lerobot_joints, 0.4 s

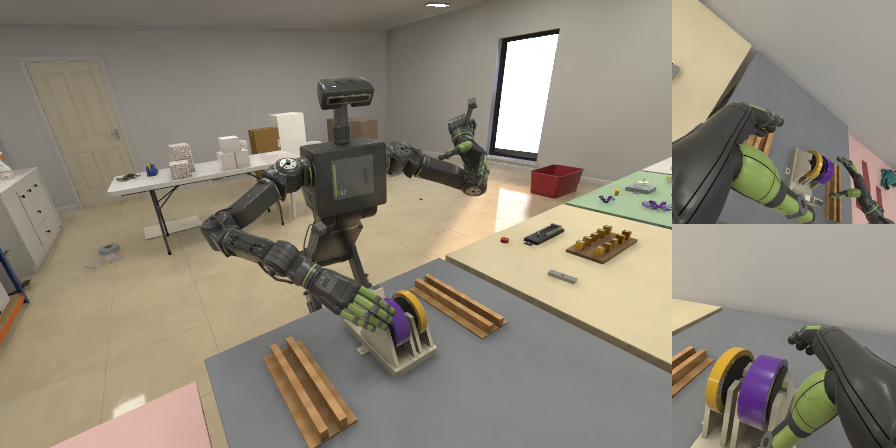R joints 61 56 -61 87 103 -34 10, 600 -202 133, 10 66 -75, 95 17 27, 96, tips 16 -22 118, 21 115 119, 4 115 120, -12 116 117, -28 113 96. L joints 46 54 -1 135 76 -87 123, 420 185 348, 34 -90 -29, -81 -43 39, 96, tips 15 12 123, 21 -106 124, 4 -106 125, -13 -107 122, -28 -104 102. Torso joints 403. Base. Camera 1112 -463 580, -86 33 -39, 38 92 -7
{"right_j1.pos": 61.5, "right_j2.pos": 55.8, "right_j3.pos": -60.8, "right_j4.pos": 86.8, "right_j5.pos": 103.2, "right_j6.pos": -34.0, "right_j7.pos": 9.6, "right_grip.pos": 100, "right_thumb_x.pos": 16.1, "right_thumb_y.pos": -21.5, "right_thumb_z.pos": 117.9, "right_index_x.pos": 21.4, "right_index_y.pos": 114.7, "right_index_z.pos": 119.0, "right_middle_x.pos": 4.3, "right_middle_y.pos": 115.3, "right_middle_z.pos": 119.6, "right_ring_x.pos": -12.2, "right_ring_y.pos": 116.0, "right_ring_z.pos": 116.7, "right_little_x.pos": -27.8, "right_little_y.pos": 112.8, "right_little_z.pos": 95.6, "left_j1.pos": 46.3, "left_j2.pos": 54.4, "left_j3.pos": -0.9, "left_j4.pos": 135.3, "left_j5.pos": 76.2, "left_j6.pos": -87.2, "left_j7.pos": 122.8, "left_grip.pos": 100, "left_thumb_x.pos": 15.0, "left_thumb_y.pos": 12.0, "left_thumb_z.pos": 123.1, "left_index_x.pos": 21.1, "left_index_y.pos": -105.6, "left_index_z.pos": 124.2, "left_middle_x.pos": 4.0, "left_middle_y.pos": -106.2, "left_middle_z.pos": 125.3, "left_ring_x.pos": -12.6, "left_ring_y.pos": -106.9, "left_ring_z.pos": 121.5, "left_little_x.pos": -28.2, "left_little_y.pos": -104.4, "left_little_z.pos": 102.2, "t1.pos": 402.9, "forward.pos": 0.0, "left.pos": 0.0, "turn_left.pos": 0.0}

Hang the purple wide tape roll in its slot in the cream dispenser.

{"right_j1.pos": 75.9, "right_j2.pos": 63.8, "right_j3.pos": -65.7, "right_j4.pos": 101.4, "right_j5.pos": 82.4, "right_j6.pos": -49.2, "right_j7.pos": 33.6, "right_grip.pos": 100, "right_thumb_x.pos": 15.5, "right_thumb_y.pos": -22.2, "right_thumb_z.pos": 117.4, "right_index_x.pos": 21.5, "right_index_y.pos": 114.7, "right_index_z.pos": 119.0, "right_middle_x.pos": 4.4, "right_middle_y.pos": 115.2, "right_middle_z.pos": 119.6, "right_ring_x.pos": -12.3, "right_ring_y.pos": 116.2, "right_ring_z.pos": 116.1, "right_little_x.pos": -28.1, "right_little_y.pos": 113.3, "right_little_z.pos": 95.5, "left_j1.pos": 46.4, "left_j2.pos": 54.3, "left_j3.pos": -1.0, "left_j4.pos": 135.3, "left_j5.pos": 76.1, "left_j6.pos": -87.2, "left_j7.pos": 122.8, "left_grip.pos": 100, "left_thumb_x.pos": 15.0, "left_thumb_y.pos": 11.9, "left_thumb_z.pos": 123.1, "left_index_x.pos": 21.1, "left_index_y.pos": -105.6, "left_index_z.pos": 124.2, "left_middle_x.pos": 4.0, "left_middle_y.pos": -106.2, "left_middle_z.pos": 125.3, "left_ring_x.pos": -12.6, "left_ring_y.pos": -106.9, "left_ring_z.pos": 121.5, "left_little_x.pos": -28.2, "left_little_y.pos": -104.4, "left_little_z.pos": 102.2, "t1.pos": 402.9, "forward.pos": 0.1, "left.pos": -0.1, "turn_left.pos": 0.0}
